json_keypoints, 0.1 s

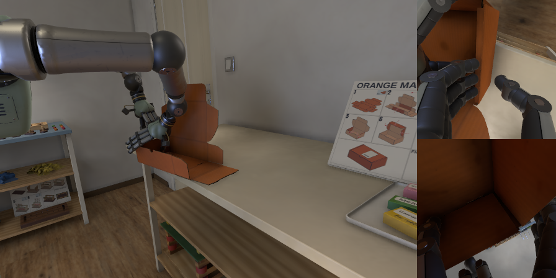R 480 91 49, -38 57 -73, -91 -12 39, 126, tips 0 -76 145, 23 74 147, 0 74 147, -23 74 146. L 526 136 96, 8 -34 -94, -18 92 -35, 22, tips 0 21 145, 23 -19 147, 0 -19 147, -23 -19 147. Base. Camera 127 -892 326, 54 81 -24, 82 -57 -7
{"right": {"points": [526.2, 23.4, 136.4, 546.8, 100.1, 20.5, 413.3, 82.7, 77.3], "thumb": [0.0, -75.7, 144.9], "index": [23.0, 73.9, 146.6], "middle": [0.0, 74.2, 146.5], "ring": [-23.0, 74.4, 146.3]}, "left": {"points": [515.6, 176.0, 208.6, 521.9, 155.2, 88.7, 529.4, 116.3, 103.3], "thumb": [0.0, 20.7, 144.9], "index": [23.0, -18.8, 146.7], "middle": [0.0, -19.2, 146.6], "ring": [-23.0, -18.8, 146.6]}, "base": [0.0, 0.0, 0.000]}

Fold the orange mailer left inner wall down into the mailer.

{"right": {"points": [526.1, 24.2, 128.0, 537.2, 99.4, 12.6, 414.6, 82.4, 71.0], "thumb": [0.0, -71.3, 146.7], "index": [23.0, 73.6, 146.4], "middle": [0.0, 74.2, 146.6], "ring": [-23.0, 74.5, 146.1]}, "left": {"points": [517.5, 174.4, 202.7, 523.1, 153.3, 82.8, 530.3, 114.3, 97.5], "thumb": [0.0, 20.9, 144.5], "index": [23.0, -19.2, 146.8], "middle": [0.0, -18.9, 146.8], "ring": [-23.0, -18.5, 146.7]}, "base": [-0.1, 0.1, 0.000]}
